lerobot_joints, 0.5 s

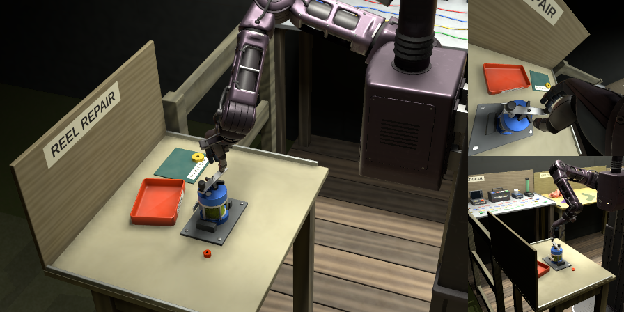R joints 111 3 -131 110 75 -76 149, 460 -14 167, 0 0 -100, 76 -65 0, 28, tips 13 19 105, 20 60 106, 6 60 105, -9 34 55, -18 32 50. Torso joints 754. Base. Camera -99 1067 1075, 35 -73 -59, -92 -39 -6
{"j1.pos": 111.4, "j2.pos": 2.8, "j3.pos": -131.1, "j4.pos": 110.0, "j5.pos": 74.9, "j6.pos": -76.2, "j7.pos": 148.6, "grip.pos": 34, "thumb_x.pos": 12.7, "thumb_y.pos": 19.3, "thumb_z.pos": 104.9, "index_x.pos": 19.7, "index_y.pos": 59.8, "index_z.pos": 105.7, "middle_x.pos": 5.5, "middle_y.pos": 59.6, "middle_z.pos": 105.2, "ring_x.pos": -8.5, "ring_y.pos": 33.5, "ring_z.pos": 55.4, "little_x.pos": -17.9, "little_y.pos": 32.4, "little_z.pos": 49.9, "t1.pos": 753.8, "forward.pos": 0.0, "left.pos": 0.0, "turn_left.pos": 0.0}

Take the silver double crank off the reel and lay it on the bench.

{"j1.pos": 108.5, "j2.pos": 6.5, "j3.pos": -134.9, "j4.pos": 109.0, "j5.pos": 73.8, "j6.pos": -76.3, "j7.pos": 152.5, "grip.pos": 20, "thumb_x.pos": 12.7, "thumb_y.pos": 26.3, "thumb_z.pos": 104.9, "index_x.pos": 19.7, "index_y.pos": 53.8, "index_z.pos": 105.7, "middle_x.pos": 5.5, "middle_y.pos": 54.6, "middle_z.pos": 105.2, "ring_x.pos": -8.6, "ring_y.pos": 33.5, "ring_z.pos": 55.4, "little_x.pos": -17.5, "little_y.pos": 32.5, "little_z.pos": 50.0, "t1.pos": 754.1, "forward.pos": 0.1, "left.pos": 0.0, "turn_left.pos": 0.0}
